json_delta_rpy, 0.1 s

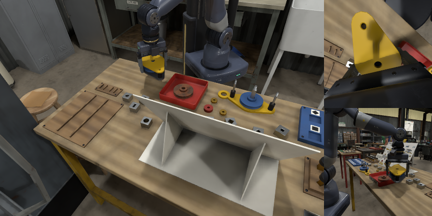R 169 -409 101, 0 -1 -100, -3 100 -1, 101. Camera 916 -630 607, -67 22 -70, 36 93 -6

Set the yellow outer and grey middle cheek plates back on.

{"arm": {"position": {"x": 15.7, "y": 17.1, "z": 6.9}, "rotation": {"roll": -0.3, "pitch": 0.0, "yaw": 1.8}, "grip": 0.83}}
